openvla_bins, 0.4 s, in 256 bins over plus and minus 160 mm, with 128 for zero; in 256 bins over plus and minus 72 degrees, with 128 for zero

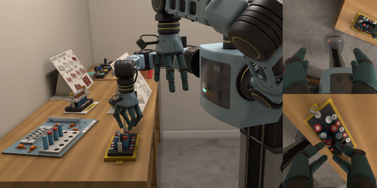R -49 119 1165, 5 96 27, -78 -13 61, 24, tips 19 -20 131, 19 20 131, -19 14 129, -19 -14 129. L 81 -36 844, 6 96 28, -26 -25 93, 112, tips 19 66 131, 19 -66 131, -19 -66 131, -19 66 131. Base. Camera 1390, -5 -96 -28

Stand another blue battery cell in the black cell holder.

63 110 149 129 139 132 53 128 128 128 128 128 128 128 130 128 128 126 129 128 128 128 128 128 128 255 128 128 128 128 128 128 128 128 128 128 128 128 128 128 128
